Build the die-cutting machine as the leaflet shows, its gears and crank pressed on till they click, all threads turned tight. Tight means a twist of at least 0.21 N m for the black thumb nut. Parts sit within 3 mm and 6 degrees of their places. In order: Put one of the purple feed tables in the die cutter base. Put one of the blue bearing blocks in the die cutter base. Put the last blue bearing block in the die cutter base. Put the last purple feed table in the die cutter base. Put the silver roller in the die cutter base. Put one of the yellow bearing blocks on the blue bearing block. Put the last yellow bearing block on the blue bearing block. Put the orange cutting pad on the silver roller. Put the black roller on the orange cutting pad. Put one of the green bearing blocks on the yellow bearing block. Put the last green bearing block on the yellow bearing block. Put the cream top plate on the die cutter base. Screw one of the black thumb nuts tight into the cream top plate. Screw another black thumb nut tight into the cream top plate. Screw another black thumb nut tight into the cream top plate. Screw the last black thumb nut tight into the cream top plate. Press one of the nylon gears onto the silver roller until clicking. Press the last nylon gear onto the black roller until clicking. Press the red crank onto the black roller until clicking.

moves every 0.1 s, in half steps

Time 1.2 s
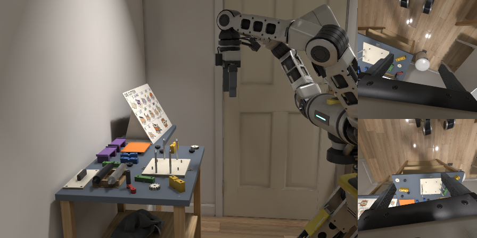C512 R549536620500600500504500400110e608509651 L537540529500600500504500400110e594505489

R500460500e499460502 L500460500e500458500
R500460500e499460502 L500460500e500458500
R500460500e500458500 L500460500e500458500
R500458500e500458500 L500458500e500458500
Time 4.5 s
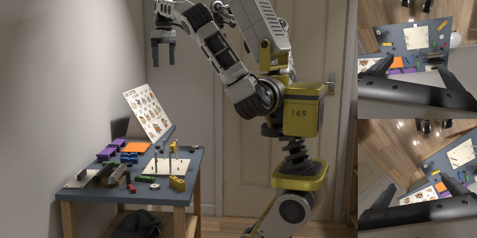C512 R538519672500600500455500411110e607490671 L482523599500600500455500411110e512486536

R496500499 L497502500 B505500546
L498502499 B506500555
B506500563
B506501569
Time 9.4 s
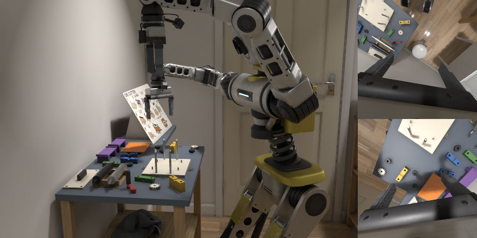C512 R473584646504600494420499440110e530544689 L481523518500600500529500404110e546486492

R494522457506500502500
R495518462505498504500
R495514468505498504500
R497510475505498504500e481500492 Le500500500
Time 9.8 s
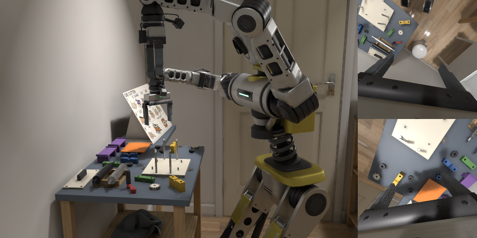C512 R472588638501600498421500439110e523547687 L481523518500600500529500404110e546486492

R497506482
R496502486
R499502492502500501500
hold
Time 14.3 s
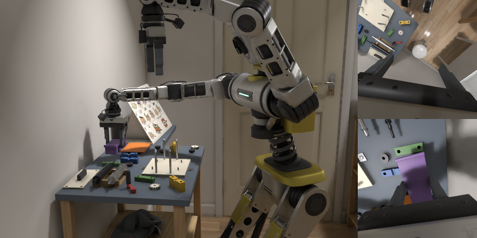C512 R426610629499600500401499514053e491557659 L481523518500600500529500404110e546486492

R592506448e534504546
R589508449e529504537
R589508449e524500530
R589506449
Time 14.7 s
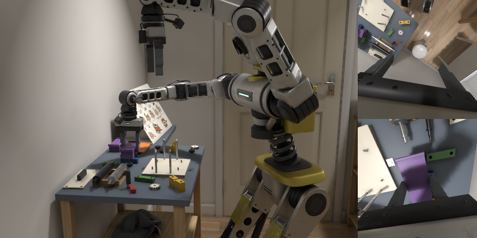C512 R445612618499600500401499514053e497558667 L481524518500600500529500404110e546486492

R589506449
R589508449498498499500
R587508447
R575504456
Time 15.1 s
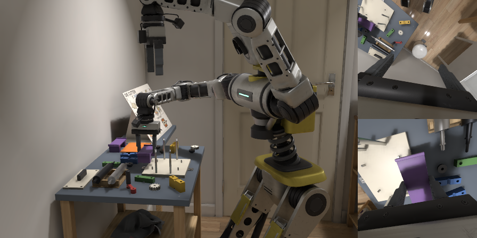C512 R463613607499600500401499513053e500558670 L481523518500600500529500404110e546486493

R558504467
R535502479
R513502490
R503500497
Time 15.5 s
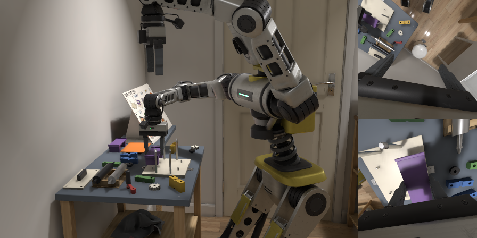C512 R470614603500600500401500513053e499559669 L481523518500600500529500404110e546486493

hold
hold
R498510499500502500500
R498518499497502500500
R500520500
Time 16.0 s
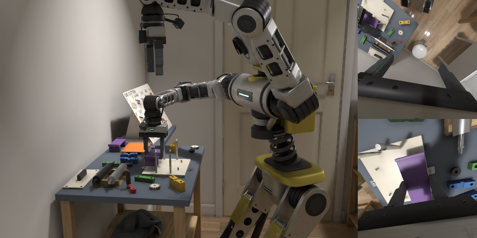C512 R469615603500600499401500514053e500560669 L481523518500600500529500404110e546486493

R500516500
R500516500
R500514500
hold
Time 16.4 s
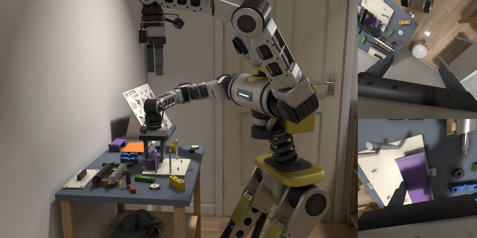C512 R470619603500600498401500514053e500561669 L481523518500600500529500404110e546486493

hold
hold
R500504500500500500510
R500504500500500500509
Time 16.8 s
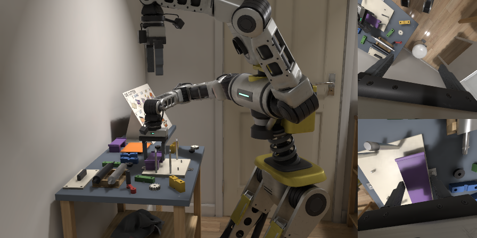C512 R470619603500600499401500514063e500561669 L481523518500600500529500404110e546486493

hold
hold
R500488500
R500468500
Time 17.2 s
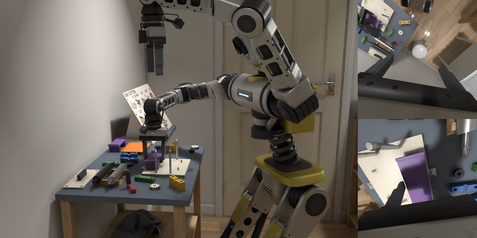C512 R470618603500600499401500514062e500561669 L481523518500600500529500404110e546486493

R488458511500512500500
R470460530500532500500
R451476553500554500500
R436496569500572500500
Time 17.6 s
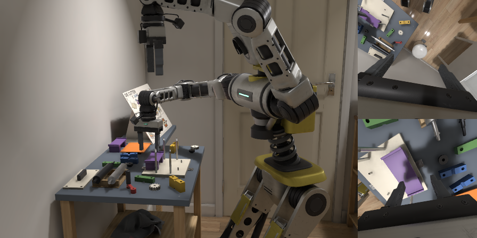C512 R462611611499600499409500542062e501558672 L481523518500600500529500404110e546486493

R428510578500582500500
R424516580501586498500
R426516581503586500500
R427516580502584501500
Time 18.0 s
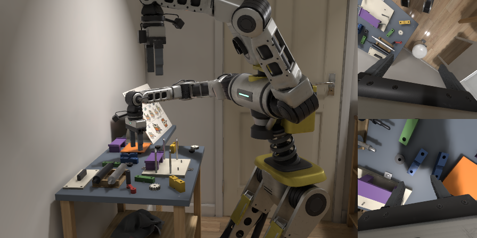C512 R446614628500600500452500587062e503558673 L481523518500600500529500404110e546486493

R434514570502574501500
R450512555502556501500
R468506533502534501500
R486502514500516500500
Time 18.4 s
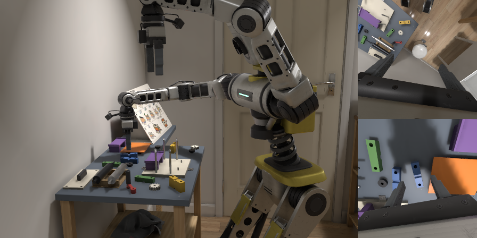C512 R437616639500600500486500599062e502559672 L481523518500600500529500404110e546486493

R496500502
hold
hold
R501522498502500501474e500498500
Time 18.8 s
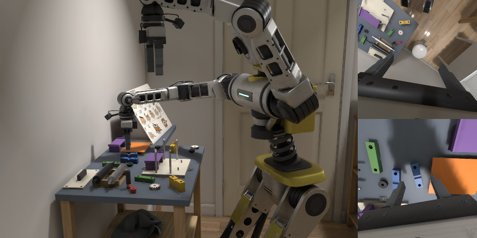C512 R437617639500600500487500599062e501559671 L481523518500600500529500404110e546486493

R501544498
R500544500
R500534500
R500518500
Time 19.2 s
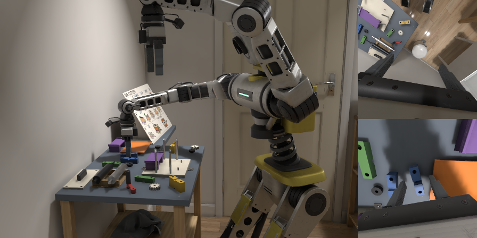C512 R437625639500600501487499599041e501560671 L481523518500600500529500404110e546486492

hold
hold
hold
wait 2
R500502500500500500464
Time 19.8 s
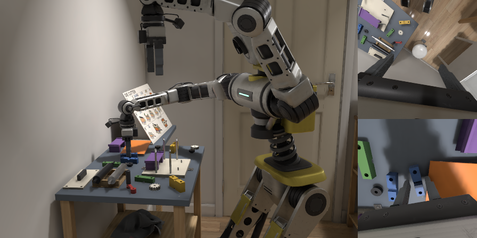C512 R437625639500600501487499599036e501561671 L481523518500600500529500404110e546486492

hold
hold
hold
R500488500
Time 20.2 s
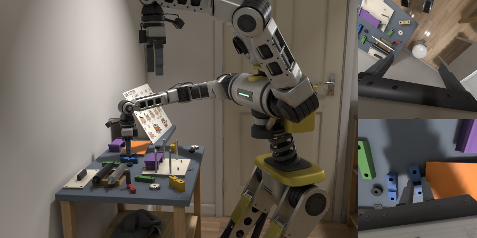C512 R437625639500600501487499599019e501561671 L481523518500600500529500404110e546486492

R500466500
R505436497499502502500
R515414494
R532404490498506499500
